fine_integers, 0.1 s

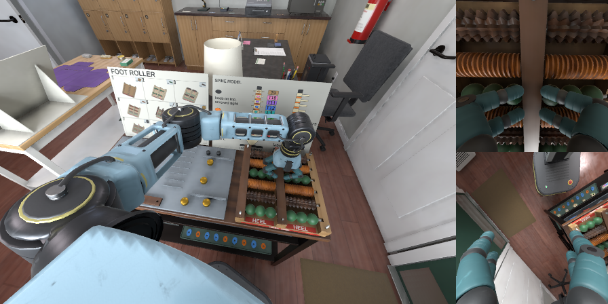R 316 -302 263, 0 0 -100, 16 99 0, 112, tips 19 -66 131, 19 66 131, -19 66 131, -19 -66 131. L 495 64 47, 0 0 -100, 41 -91 0, 20, tips 19 18 109, 19 -18 109, -19 -18 109, -19 18 110. Base. Head 33 49. Camera 119 42 549, 55 36 -75, 55 -84 0
31608,-30211,26307,2498,31311,41,11170,1856,-6585,13115,1857,6572,13121,-1857,6571,13121,-1857,-6570,13121,49477,6371,4674,30724,6543,-21,2023,1861,1833,10914,1857,-1810,10919,-1857,-1804,10947,-1857,1791,10979,0,0,0,5789,8505

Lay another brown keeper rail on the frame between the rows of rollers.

31606,-30203,26308,2499,31310,19,11170,1856,-6583,13116,1857,6567,13123,-1857,6567,13123,-1857,-6567,13123,49435,6319,6318,30726,6543,-20,3504,1861,2579,10991,1857,-2572,10998,-1857,-2559,10944,-1857,2557,10989,0,5,3,5786,8505
